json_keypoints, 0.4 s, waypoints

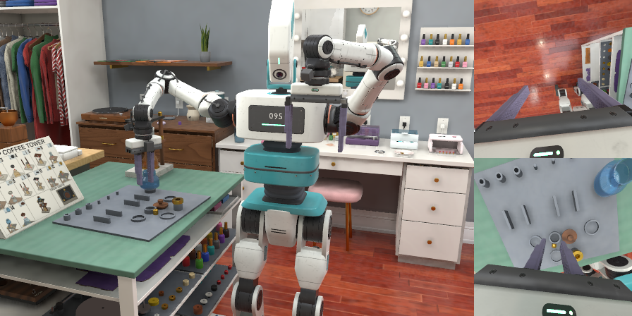R 258 -476 138, -1 -3 -100, -89 46 0, 38. L 497 195 375, 0 0 -100, 0 -100 0, 128. Base. Camera 1695 383 654, -92 -31 -25, -32 95 0
{"right": {"points": [259.1, -473.0, 257.6, 283.2, -489.5, 137.7, 232.0, -463.0, 137.6]}, "left": {"points": [496.8, 195.2, 495.1, 496.8, 121.1, 375.2, 496.7, 269.1, 375.1]}, "base": [0.0, 0.0, 0.000]}

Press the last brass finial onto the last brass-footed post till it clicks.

{"right": {"points": [267.0, -430.4, 184.9, 294.1, -440.3, 64.9, 240.0, -420.3, 64.9]}, "left": {"points": [496.9, 195.2, 495.1, 496.9, 121.1, 375.2, 496.8, 269.1, 375.0]}, "base": [-0.2, 0.0, 0.000]}
